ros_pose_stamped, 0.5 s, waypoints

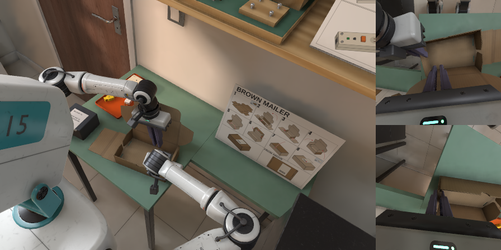R 465 -55 40, 42 12 -90, -27 96 0, 9. L 489 26 120, 4 -16 -99, -22 96 -16, 10. Base. Camera 68 -341 955, 53 31 -79, 60 -80 9
right_pose: {position: {x: 0.4649, y: -0.0551, z: 0.0404}, orientation: {x: -0.132, y: 0.966, z: 0.031, w: 0.221}}
right_gripper: {position: 0.0088}
left_pose: {position: {x: 0.4888, y: 0.0255, z: 0.1199}, orientation: {x: -0.113, y: 0.990, z: -0.080, w: 0.013}}
left_gripper: {position: 0.0103}
base: {forward: 0.0000, left: 0.0000, turn_left: 0.000}

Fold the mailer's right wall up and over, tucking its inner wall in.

right_pose: {position: {x: 0.4847, y: -0.0839, z: 0.0373}, orientation: {x: -0.109, y: 0.970, z: 0.023, w: 0.217}}
right_gripper: {position: 0.0000}
left_pose: {position: {x: 0.4589, y: 0.1624, z: 0.1183}, orientation: {x: -0.107, y: 0.994, z: -0.008, w: 0.000}}
left_gripper: {position: 0.0160}
base: {forward: -0.0004, left: 0.0001, turn_left: 0.000}
